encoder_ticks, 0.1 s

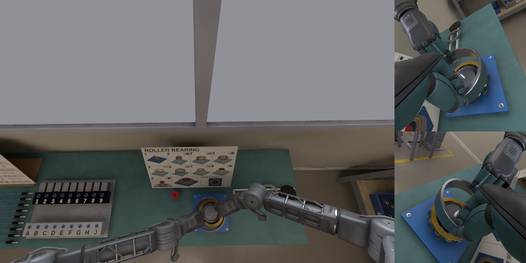R joints 18 50 -83 102 71 -36 -73, 177 -124 110, 0 0 -100, -36 93 1, 2, tips 15 38 125, 20 55 125, 3 55 126, -12 59 122. L joints -3 37 -77 107 -5 -34 15, 128 6 113, 1 1 -100, -36 93 0, 2, tips 15 -36 124, 21 -53 126, 5 -54 125, -12 -58 121. Torso joints 722. Base. Head 0 69. Camera 216 0 1000, 36 0 -93, 0 -100 0
2250,2613,1107,3213,2856,1634,1221,2,15,38,125,20,55,125,3,55,126,-12,59,122,2014,2468,1172,3260,1988,1662,2224,2,15,-36,124,21,-53,126,5,-54,125,-12,-58,121,722,0,0,2048,2049,2831

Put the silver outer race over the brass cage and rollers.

2246,2607,1106,3170,2899,1649,1164,0,17,62,115,20,43,120,4,46,122,-12,54,120,2017,2433,1172,3208,1984,1680,2223,0,17,-57,116,19,-39,120,5,-48,122,-12,-55,121,723,0,0,2048,2049,2831
